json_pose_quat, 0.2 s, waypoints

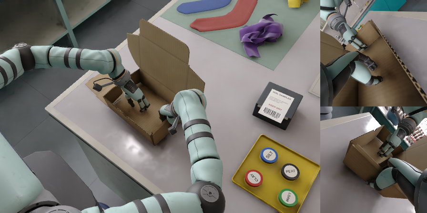R 508 -77 31, -1 -12 -99, 3 99 -12, 11, tips 13 28 103, 17 51 104, 3 52 104. L 489 67 18, 0 -1 -100, -24 97 -1, 27, tips 12 -19 105, 17 -58 105, 4 -59 106. Base. Camera 140 -480 924, 37 44 -82, 71 -70 -6
{"right": {"position": [0.508, -0.077, 0.031], "rotation": [0.005, -0.014, -0.998, 0.062], "gripper": 0.011, "thumb": [0.013, 0.028, 0.103], "index": [0.017, 0.051, 0.104], "middle": [0.003, 0.052, 0.104]}, "left": {"position": [0.489, 0.067, 0.018], "rotation": [0.002, -0.123, 0.992, -0.004], "gripper": 0.027, "thumb": [0.012, -0.019, 0.105], "index": [0.017, -0.058, 0.105], "middle": [0.004, -0.059, 0.106]}, "base": [0.000, 0.000, 0.000]}

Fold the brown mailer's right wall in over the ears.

{"right": {"position": [0.509, -0.081, 0.033], "rotation": [0.006, -0.016, -0.998, 0.068], "gripper": 0.000, "thumb": [0.016, 0.060, 0.085], "index": [0.017, 0.029, 0.093], "middle": [0.004, 0.039, 0.098]}, "left": {"position": [0.488, 0.068, 0.010], "rotation": [0.002, -0.123, 0.992, 0.001], "gripper": 0.029, "thumb": [0.013, -0.019, 0.104], "index": [0.018, -0.063, 0.106], "middle": [0.004, -0.060, 0.106]}, "base": [0.000, 0.000, -0.001]}
